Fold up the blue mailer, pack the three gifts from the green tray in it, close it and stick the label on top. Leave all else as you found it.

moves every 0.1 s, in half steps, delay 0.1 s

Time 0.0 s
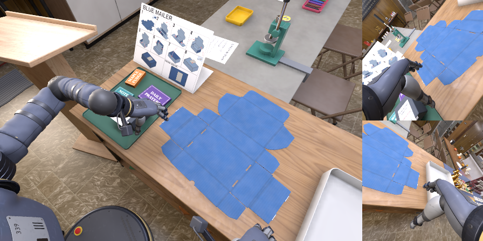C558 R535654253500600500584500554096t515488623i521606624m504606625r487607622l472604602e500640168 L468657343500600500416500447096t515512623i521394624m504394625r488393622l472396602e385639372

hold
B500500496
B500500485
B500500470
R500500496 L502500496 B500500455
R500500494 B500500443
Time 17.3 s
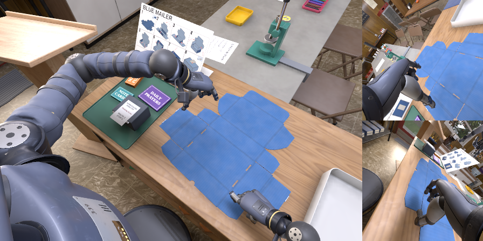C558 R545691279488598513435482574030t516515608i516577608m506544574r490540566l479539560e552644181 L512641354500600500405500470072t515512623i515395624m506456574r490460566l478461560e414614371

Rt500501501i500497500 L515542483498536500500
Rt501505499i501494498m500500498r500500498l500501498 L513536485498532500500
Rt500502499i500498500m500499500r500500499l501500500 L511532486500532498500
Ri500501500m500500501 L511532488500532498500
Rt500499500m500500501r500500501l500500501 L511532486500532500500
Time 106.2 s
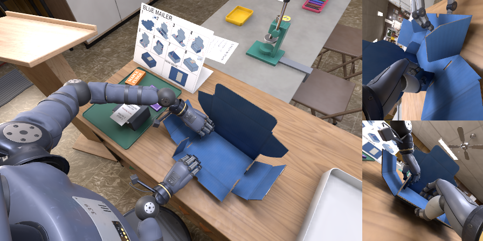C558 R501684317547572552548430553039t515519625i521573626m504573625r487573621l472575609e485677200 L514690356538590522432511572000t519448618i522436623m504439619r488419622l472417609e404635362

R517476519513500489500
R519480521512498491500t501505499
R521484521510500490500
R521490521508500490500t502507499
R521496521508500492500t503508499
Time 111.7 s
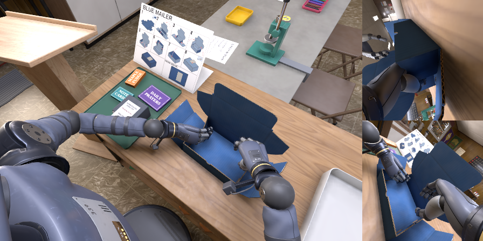C558 R545661312495596528484471594037t515521624i521573626m504573625r487573621l472575609e554649201 L514689356556548567425496566000t519448618i523436623m504439621r488419622l472417609e391654344

R547476434506468502500e519462441
R545476436504468502500e512468453
R543478440504468502500
R539480448504472502500
R526486465502482502500
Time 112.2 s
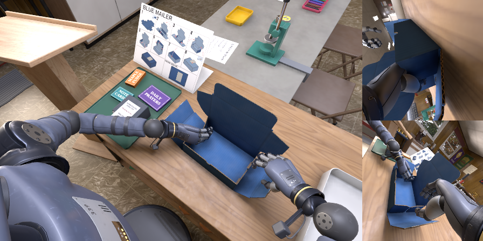C558 R557655295485594531459466585037t515521624i521573626m504573625r487573621l472575609e558641189 L514689356556548567425496566000t519448618i523436623m504439621r488419622l472417609e391654344

R513494483500490500500
R504498494500496500500
R500500500
hold
hold
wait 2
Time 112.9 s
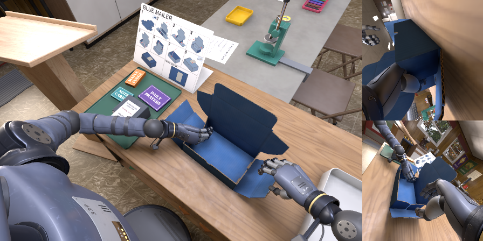C558 R559654293484594530456466583037t515521624i521573626m504573625r487573621l472575609e558640188 L514689356556548567425496566000t519448618i523436623m504439621r488419622l472417609e391654344

R500502504
hold
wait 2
R538516492514496507500
R579534484527492515500
R595548480531492520500
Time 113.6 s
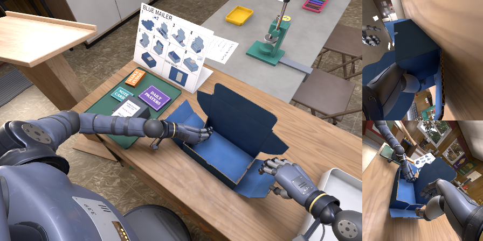C558 R561655293482593533455462581037t515521624i521573626m504573625r487573621l472575609e557641188 L514689356556548567425496566000t519448618i523436623m504439621r488419622l472417609e391654344

R587552484531494518500
R560570497529500515500
R529586511525504513500
R505584522514504507500
R491564530
